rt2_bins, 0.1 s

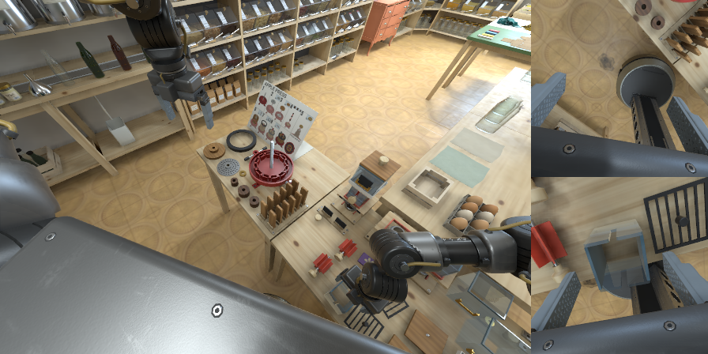R 284 -203 124, 0 0 -100, -59 -80 0, 90. L 471 362 508, 0 0 -100, 0 -100 0, 110. Base. Camera 121 25 832, 57 20 -80, 33 -94 0

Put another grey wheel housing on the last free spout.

0 127 129 128 128 128 128 47 128 128 128 128 128 128 0 128 128 128
